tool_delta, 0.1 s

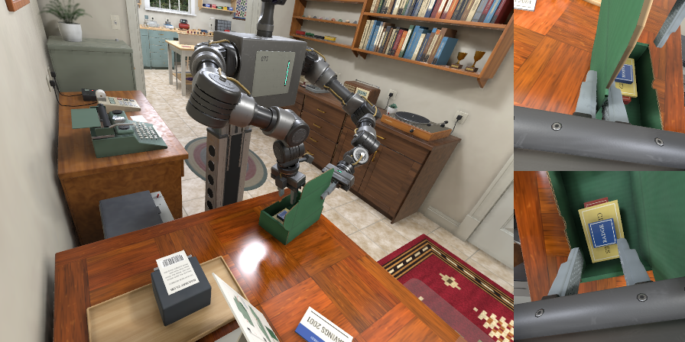R 175 529 723, 18 97 18, 71 0 -71, 43. L 302 523 748, -64 50 -58, -67 0 74, 8. Base. Camera 668, 7 52 85, 99 -13 0

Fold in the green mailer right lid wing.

R481498459501532500497 L501500501500500500496
